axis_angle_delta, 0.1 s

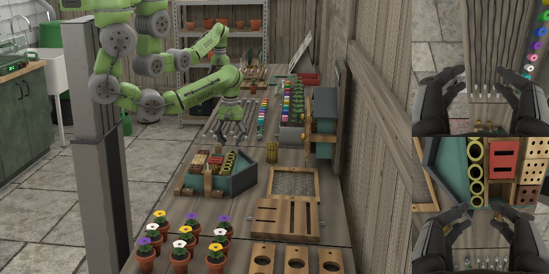R 429 -14 129, 0 1 -100, -100 0 0, 38, tips 19 -27 146, 18 27 147, -18 27 147, -18 -27 147. L 297 568 207, 0 0 -100, 100 -2 0, 56, tips 18 36 146, 18 -36 146, -18 -36 146, -18 36 146. Base. Camera 660 -1654 771, -18 92 -35, 98 19 -3

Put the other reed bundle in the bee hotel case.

right position: 0.4 0.4 0.1; gripper: 4.6; thumb: 0.0 -0.6 0.0; index: 0.0 0.6 0.0; middle: 0.0 0.6 0.0; ring: 0.0 -0.6 0.0
left position: 0.0 0.0 0.0; rotation: 0.99 0.06 0.11 0.1; gripper: 5.7; thumb: 0.0 0.0 0.0; index: 0.0 0.0 0.0; ring: 0.0 0.0 0.0
base: 0.0 0.0 0.0
